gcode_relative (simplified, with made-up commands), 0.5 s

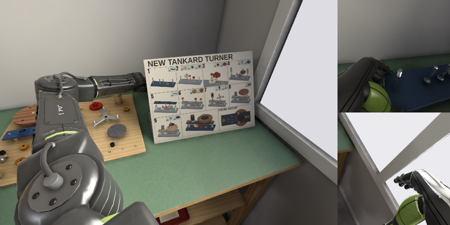R 403 -208 259, 0 -1 -100, 98 18 0, 96, tips 15 -12 123, 21 106 124, 4 106 125, -13 107 122, -28 104 102. L 510 677 22, 64 -19 -74, -29 -96 0, 57, tips 15 2 125, 14 -96 125, 6 -45 62, -10 -43 56, -22 -42 51. Base. Head 52 38. Camera 77 72 470, 48 62 -62, 79 -62 0

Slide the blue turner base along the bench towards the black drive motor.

T2 G91 G1 X-31.0 Y0.5 Z0.3 A0.4 B1.4 C1.7 S42.1
